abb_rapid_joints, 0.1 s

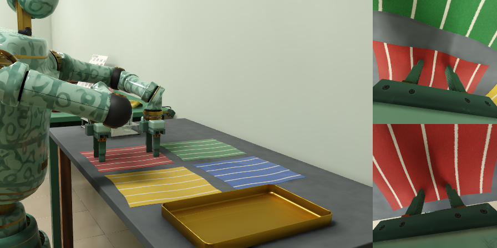R joints 86 -11 -94 101 -143 112 51, 307 124 16, -1 0 -100, 42 -91 -1, 50. L joints 89 46 -88 110 109 -103 -58, 486 201 13, 0 1 -100, 43 -90 -1, 52. Torso joints 217. Base. Camera 510 -1207 400, 7 98 -20, 100 -6 3
T_ROB_R: MoveAbsJ [86.3,-11.0,-94.5,100.6,-143.1,112.1,50.5], vmax, fine, tool0;
T_ROB_R: g_MoveTo 49.7;
T_ROB_L: MoveAbsJ [88.5,45.8,-88.0,109.6,109.0,-103.1,-58.3], vmax, fine, tool0;
T_ROB_L: g_MoveTo 52.2;
Set_torso [216.8];
Set_base [0.0,0.0,0.0];

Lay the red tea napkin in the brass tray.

T_ROB_R: MoveAbsJ [86.0,-11.0,-94.7,100.4,-143.3,111.8,50.5], vmax, fine, tool0;
T_ROB_L: MoveAbsJ [88.2,45.8,-88.2,109.3,108.8,-103.1,-58.5], vmax, fine, tool0;
T_ROB_L: g_MoveTo 50.7;
Set_base [0.0,0.1,0.0];
